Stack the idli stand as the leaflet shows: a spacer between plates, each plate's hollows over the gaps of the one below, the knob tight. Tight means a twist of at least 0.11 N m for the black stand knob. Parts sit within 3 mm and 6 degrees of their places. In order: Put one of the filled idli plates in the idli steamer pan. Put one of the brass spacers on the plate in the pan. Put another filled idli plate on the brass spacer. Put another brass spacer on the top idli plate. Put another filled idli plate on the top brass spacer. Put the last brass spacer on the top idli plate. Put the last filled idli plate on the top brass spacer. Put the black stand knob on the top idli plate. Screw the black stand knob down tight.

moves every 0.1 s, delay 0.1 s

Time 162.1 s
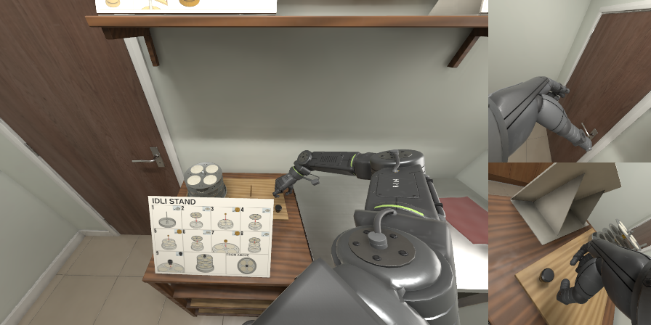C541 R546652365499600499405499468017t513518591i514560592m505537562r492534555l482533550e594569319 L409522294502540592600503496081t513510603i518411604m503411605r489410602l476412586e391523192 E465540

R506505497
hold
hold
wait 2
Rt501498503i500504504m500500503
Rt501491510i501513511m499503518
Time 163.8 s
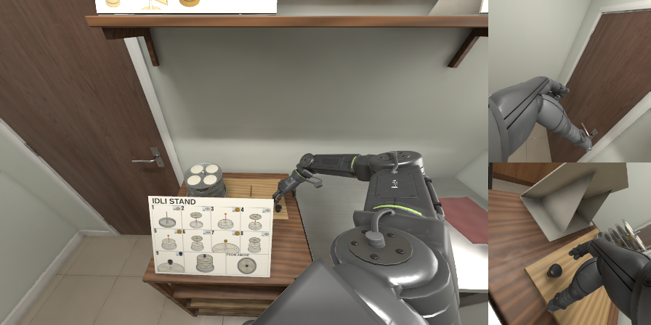C541 R549655364500600500406500466081t513493604i520586605m505588605r492534555l482533550e594569319 L409522294502540592600503496081t513510603i518411604m503411605r489410602l476412586e391523192 E465540

R485521492t500513500i500488500m500487500
R485523492t500505500i500490500m500488500
R489522494t500505500i500496500m500495500
R494521496500500500500t500505500i500495500m500495500
R497518497t500506500i500495500m500495500
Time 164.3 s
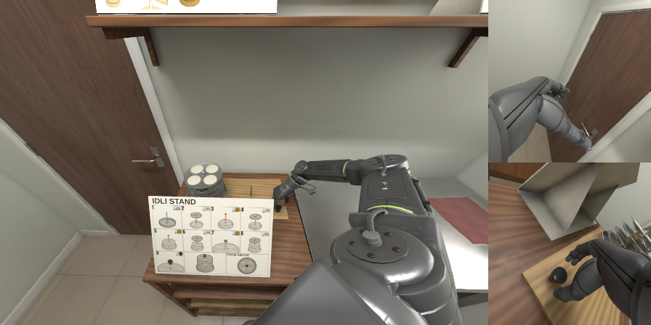C541 R544663362500600500406500466051t513508604i520570605m505572605r492534555l482533550e591573320 L409522294502540592600503496081t513510603i518411604m503411605r489410602l476412586e391523192 E465540

R499514498t500505500e490507506
R500509498t500504500i500495500m500495500e493504504
R500504499t500504500i500495500m500495500
Rt500504500i500495500m500495500
Rt500504500i500494500m500495500
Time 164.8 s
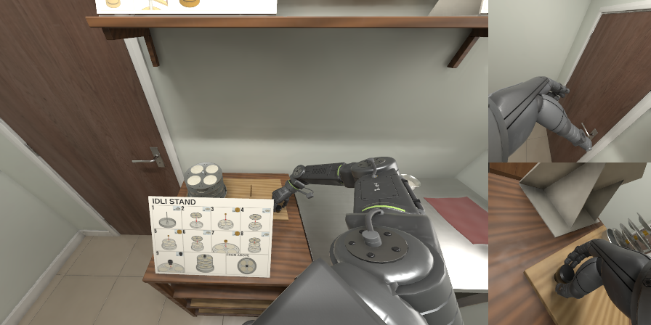C541 R544668362500600500406500465036t513515604i520562605m505564605r492534555l482533550e588577322 L410522293502540592600503496081t513510603i518411604m503411605r489410602l476412586e391523192 E465540

Rt500504500i500494500m500495500
Rt500504500i500494500m500495500
Rt500499500i500499500m500495500
Rm500495500
Rt501508499i499495499m500498499
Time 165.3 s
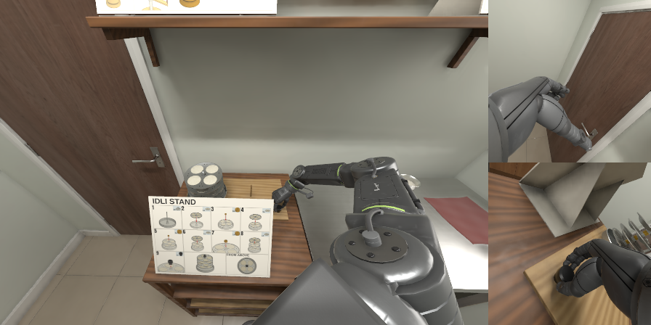C541 R544668362500600500406500465029t512516605i520557606m505558606r492534555l482533550e588577322 L409522294502540592600503496081t513510603i518411604m503411605r489410602l476412586e391523192 E465540

Rt501518496i499490498m500496498r500500498l500500498
Rt501520495m500495497
Ri499490497m500493497r500500497
Ri499489497l501500498
R500497499r500500498
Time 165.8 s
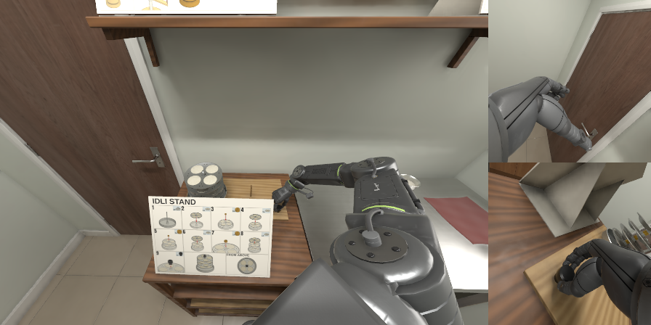C541 R544668362500600500406500465025t512519604i520556606m505558605r492534553l482533548e588577322 L410522294502540592600503496081t513510603i518411604m503411605r489410602l476412586e391523192 E465540

R500495499t503517496r500500498l500500498
R500491499
R500486499r500500498l500500498
R500480499
R497474499r500501498l500501498
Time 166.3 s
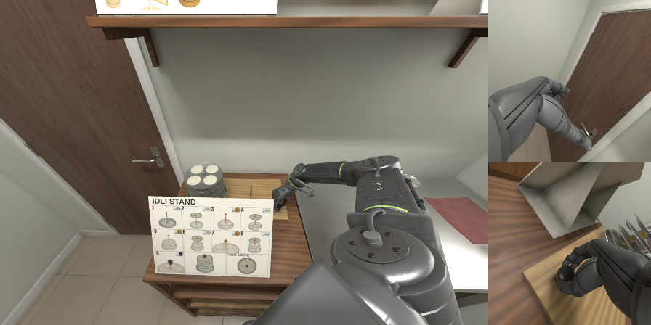C541 R544665362500600500406500465025t512519604i521556606m505557605r492533550l482533545e589575321 L410522293502540592600503496081t513510603i518411604m503411605r489410602l476412586e391523192 E465540

R490468501500502500500t503518496m500492498
R478464504500503500500t503519495i497489497
R464462508500506500500r500501499l500501499
R453461510500507500500i498488496
R446460512500509500500
